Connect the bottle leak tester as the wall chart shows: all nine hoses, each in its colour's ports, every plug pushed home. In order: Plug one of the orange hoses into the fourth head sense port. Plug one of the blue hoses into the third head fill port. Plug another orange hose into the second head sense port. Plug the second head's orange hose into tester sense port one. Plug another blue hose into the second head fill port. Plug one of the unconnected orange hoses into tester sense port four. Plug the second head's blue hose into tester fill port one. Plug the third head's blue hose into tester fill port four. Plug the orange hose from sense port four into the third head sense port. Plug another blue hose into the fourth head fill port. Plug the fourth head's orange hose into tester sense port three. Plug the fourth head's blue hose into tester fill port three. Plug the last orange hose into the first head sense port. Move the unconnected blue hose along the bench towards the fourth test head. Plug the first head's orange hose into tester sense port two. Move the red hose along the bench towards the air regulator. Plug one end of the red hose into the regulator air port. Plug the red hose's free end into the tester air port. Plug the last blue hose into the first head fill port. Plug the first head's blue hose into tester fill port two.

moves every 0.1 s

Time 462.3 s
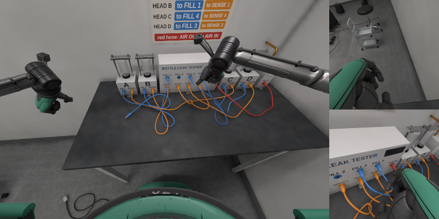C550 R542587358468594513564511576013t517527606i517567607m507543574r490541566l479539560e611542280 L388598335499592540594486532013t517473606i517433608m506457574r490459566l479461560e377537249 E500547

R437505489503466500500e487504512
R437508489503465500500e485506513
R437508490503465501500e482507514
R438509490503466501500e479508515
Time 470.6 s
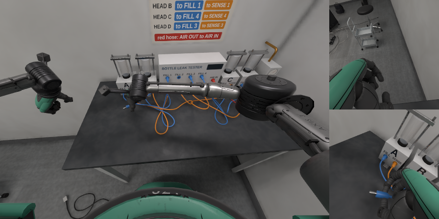C550 R464605336479597491478504597001t517535605i520557608m507546561r490543555l478542550e564553300 L388598335499592540594486532013t517473606i517433608m506457574r490459566l479461560e377536249 E500547

R538475502493532500500t503519490i502480487
R539480504494532501500t504521488i504479485
R539485504494532501500t504523486i505477483e515495498
R539487505494532501500r500500501e513495498
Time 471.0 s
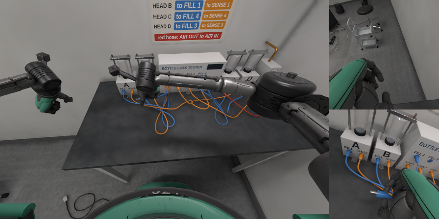C550 R478598337474596493518512598000t516536605i519556608m507545562r490543555l478542550e571551300 L388598335499592540594486532013t517473606i517433608m506457574r490459566l479461560e377537249 E500547

R538489506494532502500l500500501e513498498
R538492506494532503500e513501497
R538493508495532503500
R539494510496533503500
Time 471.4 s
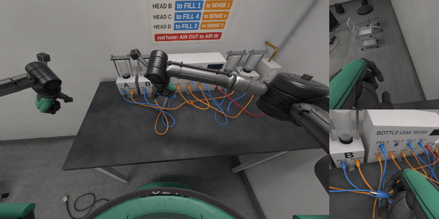C550 R496593341467594501564521574000t516536605i519556608m507545562r490543556l478542551e577551298 L388598335499592540594486532013t517473606i517433608m506457574r490459566l479461560e377537249 E500547

R540498511496533504500
R539502514497532505500
R538508518498532505500e511505495
R535514521498531505500t505521488i505479485r500500499
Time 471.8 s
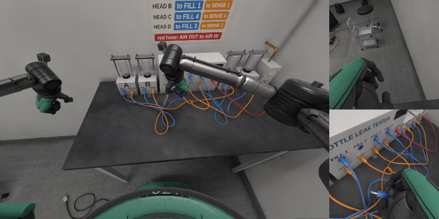C550 R513595348464592515589530535000t516536605i519556608m507545562r490543556l478542551e583553296 L388598335499592540594486532013t517473606i517433608m506457574r490459566l479461560e377537249 E500547

R530518525499527504500t504517491i504482488m500501499l501500499
R525521527500523503500t503513494i503486491r500501498
R518518527500517503500t503512495i503487492
R513514526500511502500t503515493i504484490r499500500
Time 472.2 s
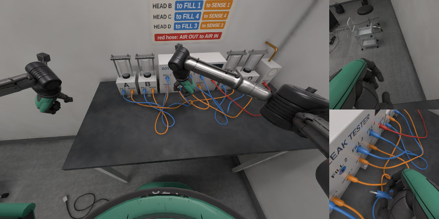C550 R522603360465590524594535507001t517535605i518556608m507546561r490544555l478542550e582557295 L388598335499592540594486532013t517473606i517433608m506457574r490459566l479461560e377537249 E500547

R508508523t503517491i504482489m500499501r500499501
R504504519t503519489i504481486l500500501
R500501511t504521487i505479484
R500500504t504521488i505479485
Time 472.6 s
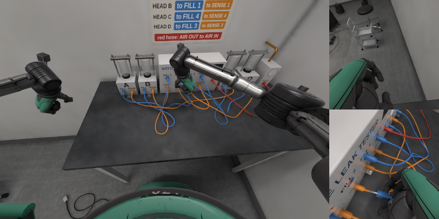C550 R524605367465590525594535504000t517535605i519556608m507545562r490543556l478542551e579557296 L388598335499592540594486532013t517473606i517433608m506457574r490459566l479461560e377537249 E500547

Rt503516492i503483489m500501499r500501499l500500499
Rt502512495i502487492
R500499500500501500500t502511496i502488493
R499498506499504500500m500500501l501500500
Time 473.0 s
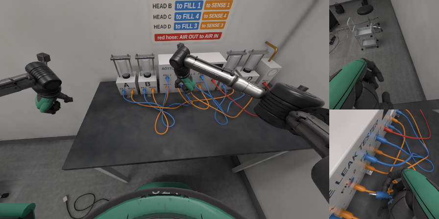C550 R524604367466590526594535503001t516535606i523556609m507546561r490544555l478542550e579557296 L388598335499592540594486532013t517473606i517433608m506457574r490459566l479461560e377537249 E500547

R497497513499506500500l501500501
R497497515499507500500
R497496513498506499500
R498496510499505499500
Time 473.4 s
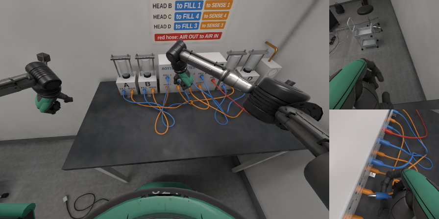C550 R523603373469591526594534494001t516535606i524556608m507546562r490544555l478542550e571555299 L388598335499592540594486532013t517473606i517433608m506457574r490459566l479461560e377537249 E500547

R498498506499504500500
R499499503
hold
R500499500501500500500
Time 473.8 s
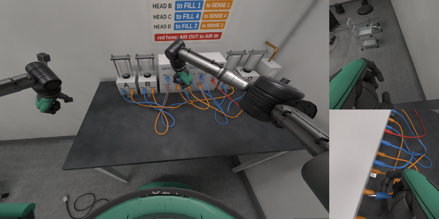C550 R522603375469591526594534491001t516535606i524555608m507546562r490544555l478542550e568554299 L388598335499592540594486532013t517473606i517433608m506457574r490459566l479461560e377537249 E500547

hold
hold
hold
R501500503497507499500
R502500507494514499500
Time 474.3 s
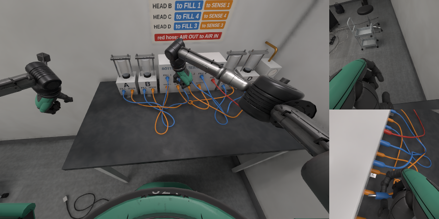C550 R522603375470591527594534490001t516535606i524555608m507546562r490544555l478542550e566553300 L388598335499592540594486532013t517473606i517433608m506457574r490459566l479461560e377537249 E500547

R500499507494513499500t503513493i497488492r500499501
R500500506496508499500
R500499505
R501499503500501500500t503512494i501488493
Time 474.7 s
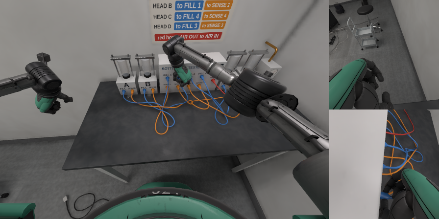C550 R523603378475594524591531473001t515535606i518556608m507546562r490543556l478542551e556550301 L388598335499592540594486532013t517473606i517433608m506457574r490459566l479461560e377537249 E500547

R501500503t504514493i503486492
Rt504516491i501483489
Rt505518490i499482488
Rt506520489i503480486
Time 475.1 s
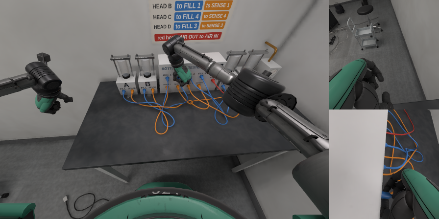C550 R523603378475594524591531473000t516540603i520550605m507546562r490543556l478542551e555550301 L388598335499592540594486532013t517473606i517433608m506457574r490459566l479461560e377537249 E500547

Rt505517490i503485489
R500499501502500500500t504514493i502487492m500500499r499501499l500500499
R500499502503500500500t504510495i502490494r499501498
R500499504503500500500t504510496i502491495
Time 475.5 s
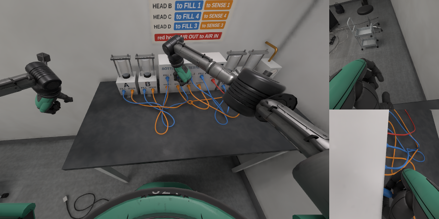C550 R523603379475593526591532473000t515541605i520549607m507546562r490544556l478542550e556550301 L388598335499592540594486532013t517473606i517433608m506457574r490459566l479461560e377537249 E500547

R499499506i502490494r500499500
R498500506i502491494m500499501r500500501l500500501
R498500506t504512494i502489492
R499499505t504514492i503487490
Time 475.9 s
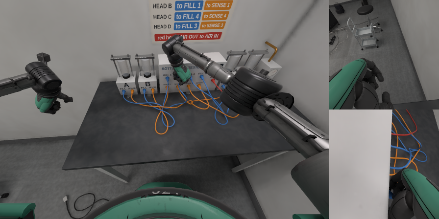C550 R522603381475593528591532474000t515541605i520549607m507545562r490543556l477542550e553549301 L388598335499592540594486532013t517473606i517433608m506457574r490459566l479461560e377537249 E500547

R499498504t505517490i504485488l501500500
R499500503i503485488
R499501502
hold
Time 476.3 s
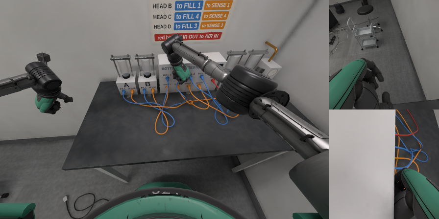C550 R522603383475593528591532474000t515541606i520549608m507545562r490544556l478542551e550548301 L388598335499592540594486532013t517473606i517433608m506457574r490459566l479461560e377537249 E500547

R501499501t504515491i503486489
R501499498t504512494i502489492r500500499
R502500494t504511494
R503501492t504512493
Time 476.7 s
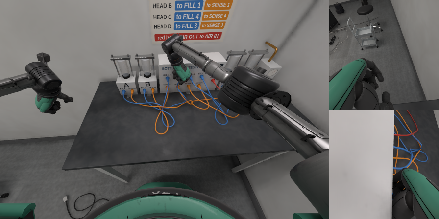C550 R522603382475593528591532474000t515541606i520549608m507545562r490544555l478542550e552548301 L388598335499592540594486532013t517473606i517433608m506457574r490459566l479461560e377537249 E500547

R502501493t504515491i503486489e514502500
R501500495t505517489i504484487
R501499498
Ri504484487
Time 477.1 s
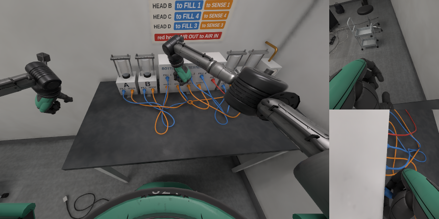C550 R523603380475593528591532474000t515541606i519549608m507545562r490544555l478542550e556549301 L388598335499592540594486532013t517473606i517433608m506457574r490459566l479461560e377537249 E500547

hold
hold
R500500496
R500500492
